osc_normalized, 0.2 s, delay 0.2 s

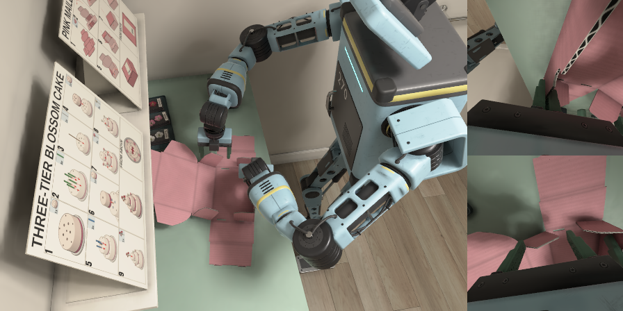R 484 -33 74, 2 3 -100, -99 13 -2, 82. L 350 31 46, -8 -55 -83, 99 -14 -1, 3. Base. Camera 492 732 1184, -5 -56 -83, -99 10 0

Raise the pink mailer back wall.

[-0.112, 0.011, 0.010, 0.035, -0.005, 0.001, -0.45, 0.000, 0.000, 0.000, 0.000, 0.000, 0.000, 0.99, 0.000, 0.000, 0.000]
